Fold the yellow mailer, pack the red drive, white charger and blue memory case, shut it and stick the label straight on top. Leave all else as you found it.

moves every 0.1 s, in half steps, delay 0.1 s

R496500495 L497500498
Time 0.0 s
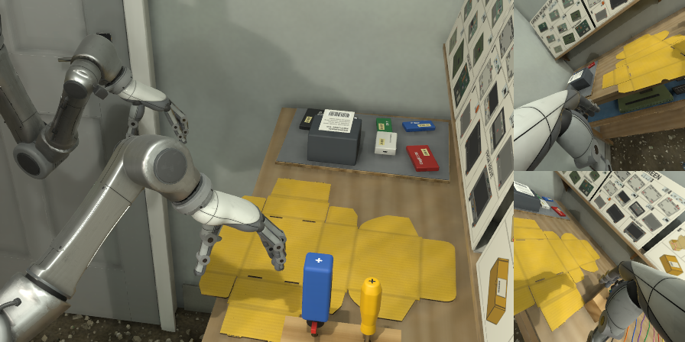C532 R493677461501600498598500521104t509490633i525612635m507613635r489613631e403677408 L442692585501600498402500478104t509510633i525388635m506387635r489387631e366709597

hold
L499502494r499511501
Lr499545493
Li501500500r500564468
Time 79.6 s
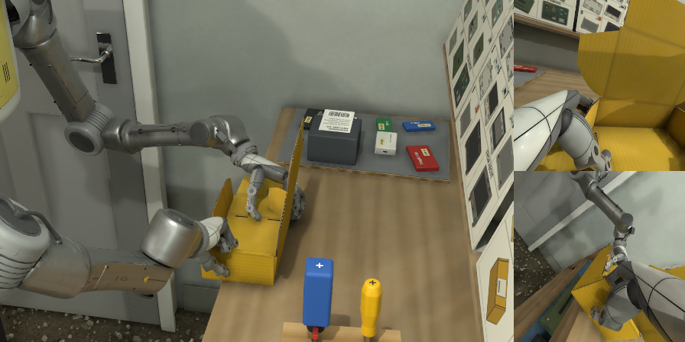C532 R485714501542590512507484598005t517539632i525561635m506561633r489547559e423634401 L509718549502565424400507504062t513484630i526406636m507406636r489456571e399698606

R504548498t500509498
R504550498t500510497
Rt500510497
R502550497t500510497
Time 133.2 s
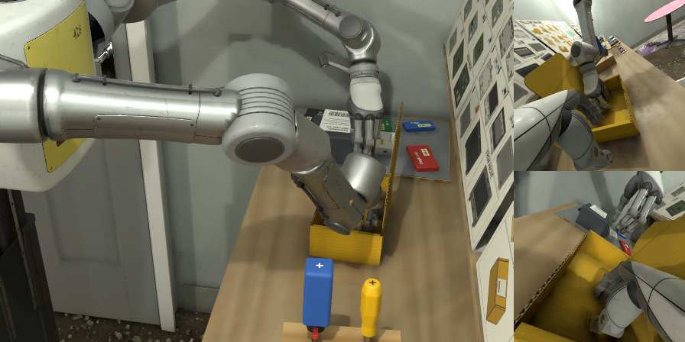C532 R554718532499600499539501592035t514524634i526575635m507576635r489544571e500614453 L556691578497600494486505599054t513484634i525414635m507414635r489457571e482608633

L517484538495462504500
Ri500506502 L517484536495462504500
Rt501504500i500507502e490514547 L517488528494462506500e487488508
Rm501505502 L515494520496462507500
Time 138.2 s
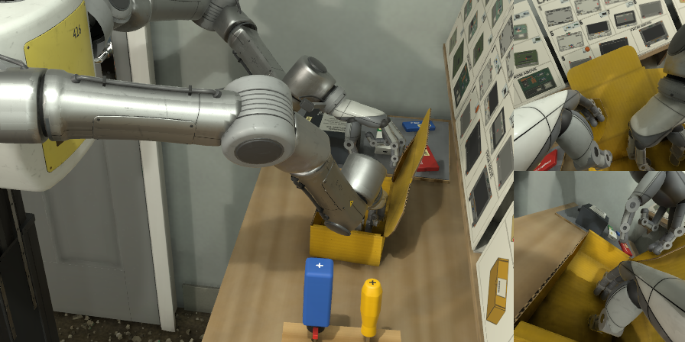C532 R554718532499600500539500592036t514525634i526577636m506578635r489544571e500615453 L564689553524592469406530515052t513484634i526416635m506417635r489457571e472630636

L465500513503502507500m500495500
Ri501508501 L447498522504504512500i500499500
L449500528503504514500m500496501
L461500536504504512500m500499501
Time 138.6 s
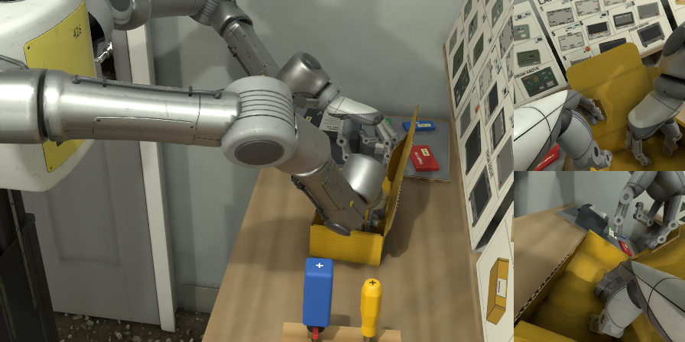C532 R554718532499600500539500592036t514525634i526577636m507578635r489544571e500615453 L558688556520593470405526517054t513484634i525415635m507413635r489456571e469627638

Rm500502501 L471500543504504512500m500501500
Ri500507501 L483500546502502511500
Rm500502502 L492500543502502511500
L499500540503502509500m500501500
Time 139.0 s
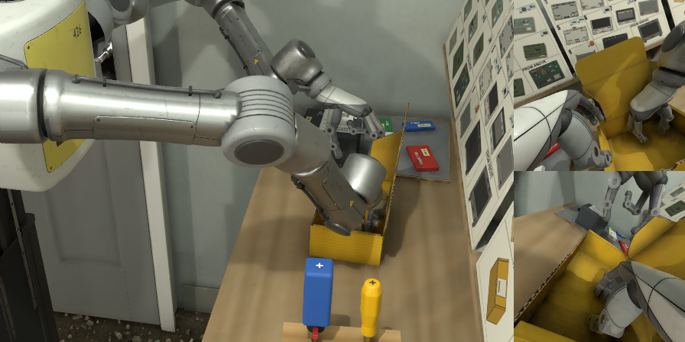C532 R554718532499600500539500592036t514525634i526577635m507578635r489544571e500615453 L552687565512595471404518519055t513484634i525414635m507413635r489456571e465617642

L504498541503502509500
Ri500507501 L499494552507502507500
L493492560510502507500
L490494551510502507500
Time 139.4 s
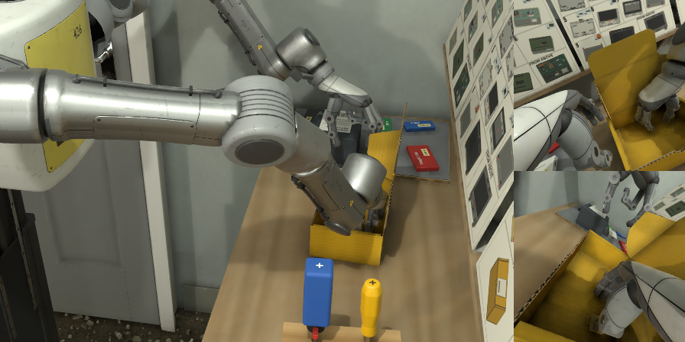C532 R554718532500600500539500592036t514525634i526577635m507577635r489544571e500615453 L552686575507596474403512521054t513484634i525414635m507414635r489456571e463608644

L491496535507502504500
L494500515
Ri499507501 L497504505
L497506498502500501500
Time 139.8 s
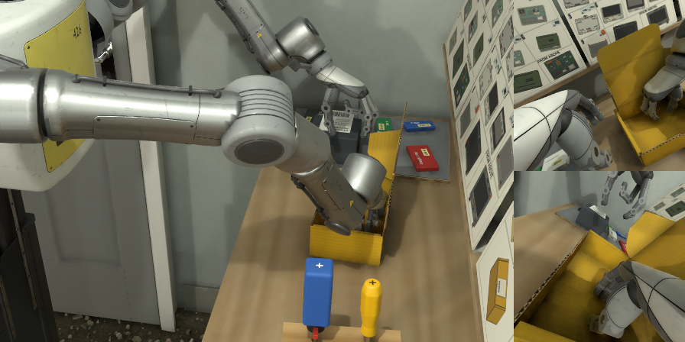C532 R554718532500600500539500592036t514525634i526577635m507577635r489544571e500615453 L551685582504597478403509523054t513484634i525414635m507414635r489456571e460600645

Rm500502501
Rm500502502
Ri500506502 L499504497
hold
R490524490t499493501i500510501m501507502 Lt501497500i500504500m500504500
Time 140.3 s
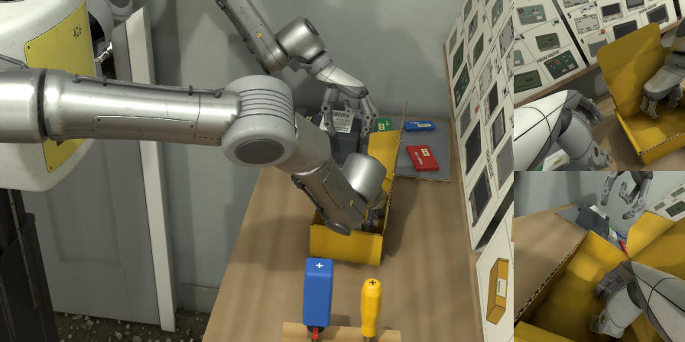C532 R554718532500600500539500592036t514524634i525577636m507577635r489544571e500615453 L551685582504598478403509523054t513484634i525414635m507414635r489456571e460600645

R490516490t498489500i500516500m501512501 Lt501493500i500507500m500507500
R487502491496504502500t498487500i500519500m501515501 Lt502490500i500510500m500510500
R482480495497506501500t498488499i500517499m501515500 Lt500499500i500501500m500501500
R477452492498510499500t500498499i500504499m500511500 L491504496502502501500t501490498i500505499m500505498r500500499
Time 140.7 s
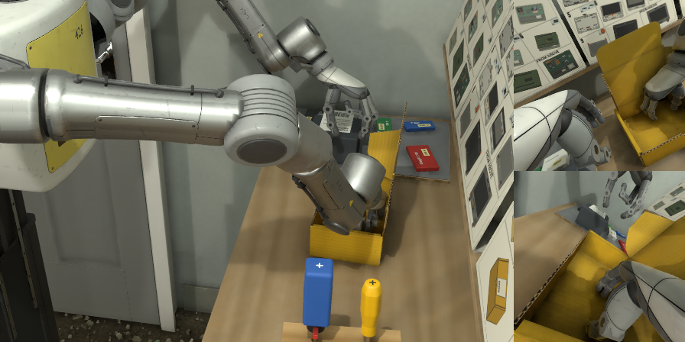C532 R553718531499600499541501591061t512513634i525593636m507588636r489544571e501614452 L551685582504598478403509523039t514477634i526422636m507422635r489456571e460600645

R467426480500516500500t501503500i500493500m499499499 L482508495506506502500t500501500i500502500m500502500r500500501
R461416471502522501500t501505500i500491500m499494499 L470516491511512502500t500497500i500505500m500504500r500500501
R460420466502526501500 L460528488518520502500t500499501m500503501r500500501e512486493
R465438455504530501500m500496500 L454532471521526505500t501489498i499505499m500505499r500500499e518494491
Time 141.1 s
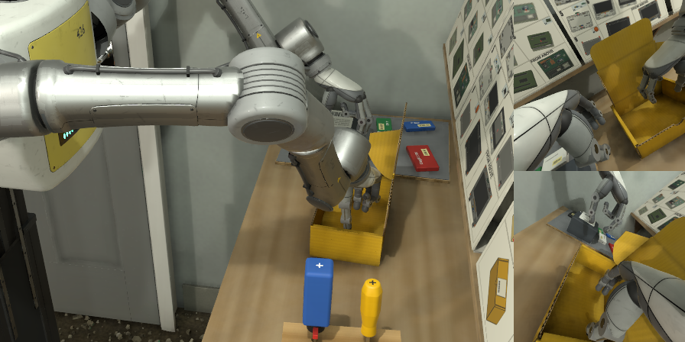C532 R548702528500600500552500585057t513515634i525588635m507589635r489544571e502600442 L548687582502599483404506529034t514475634i526425635m507424635r489457572e460599645

R472458442506532502500e495460468 L458530448519528503500t502474493i499513497m500512496r500500497e524506492
R476474433508536503500e495476461 L459526421516528501500t500501500i501500500m500500501r500500499
R478484429508536503500e494486459 L462518407512528496500t499508502i501496501m500497501r500500501
R477488427508538503500 L465516406511530498500
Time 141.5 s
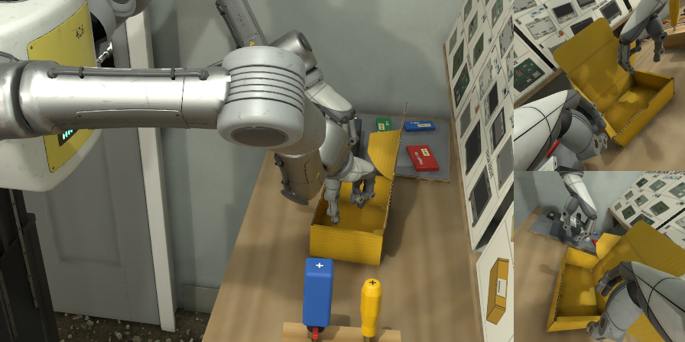C532 R543692517501600505571496570055t513515634i525587635m507586635r489544571e501593426 L540692571499600496412501547015t517462632i525431634m507431634r489457570e465601643

R477486427509538501500 L474516417511532498500r500500501
R477486427509538501500 L489516434512534501500
R479486428509538501500e489492466 L500518454513536502500
R483488436508538503500 L511518466513536502500
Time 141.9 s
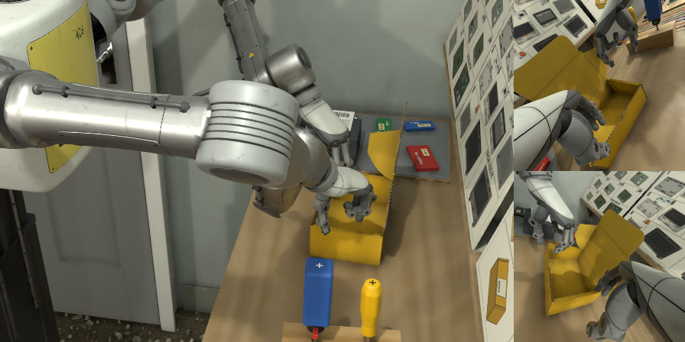C532 R539689503502599511587492548055t513515634i525587635m507586635r489544571e497596409 L536695556500600504425497566029t515472634i526426635m507427635r489457571e474607638

R490492447508538503500 L515518471513538502500
R498496460509538504500 L514518473515538503500
R504496469509538504500 L514518473515536503500
R505498475508536506500e510496524 L518522473515536503500
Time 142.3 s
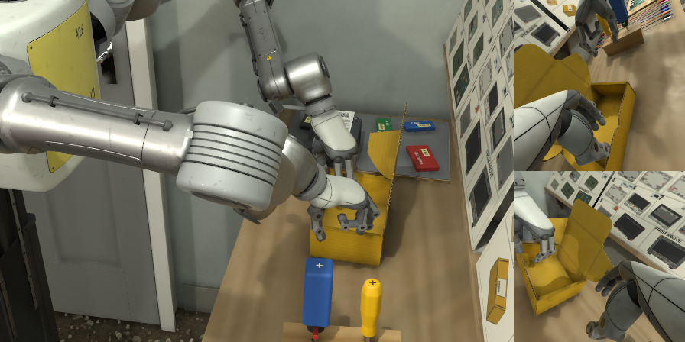C532 R538686493504598517597492522055t513515634i525587635m507586635r489544571e493597399 L540699551501599514446489583030t515472634i526426635m507427635r489457571e484606631

R504498476508536506500e512494525 L525526478517536504500
R507498478511538505500e513496528 L530530484518536505500
R512498479511538505500e513502528 L533530486518534505500
R526500484507534504500 L532534488518532505500e553480437
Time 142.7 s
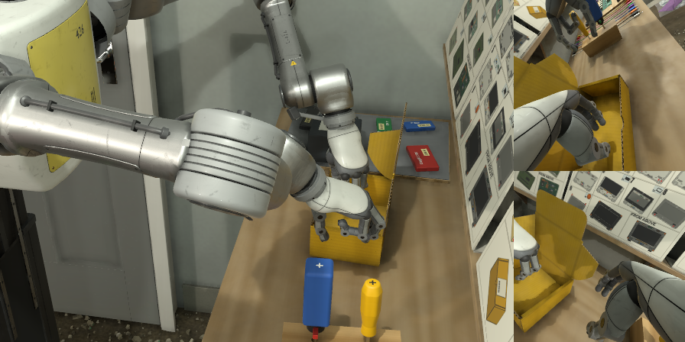C532 R540685489506597523600496494055t513515634i525587635m507586635r489544571e492599397 L546704548503597525469477592030t515472634i526426635m507427635r489457571e496603620

R549500492504526505500 L532534488517530504500
R557500502502520504500 L528538487512522503500
R547502503501512503500 L521546490506512502500
R527500504500506500500 L514548493503506499500
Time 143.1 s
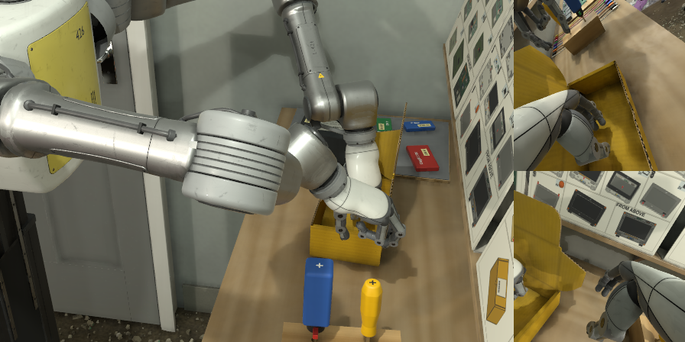C532 R550685488506597525597500477055t513515634i525587635m507586635r489544571e494600400 L553712546506594533487468594030t515472634i526426635m507427635r489457571e506601607

L505542496
L499530494
L494524501
L495524504i500494502
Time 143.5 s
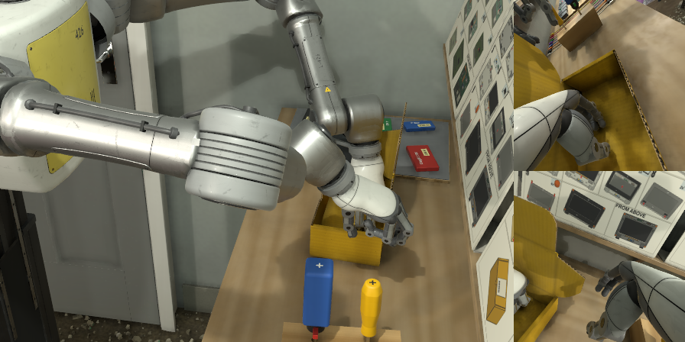C532 R552685489507596525597500475055t513515634i525587635m507586635r489544571e495600402 L555717545507594533489468594026t515472634i525432633m507428634r489457571e509606603

R503504499 L496522507i501491503m500498501
R503504499 Li501489504m500497502
Li501487504m500495502
Li501485504
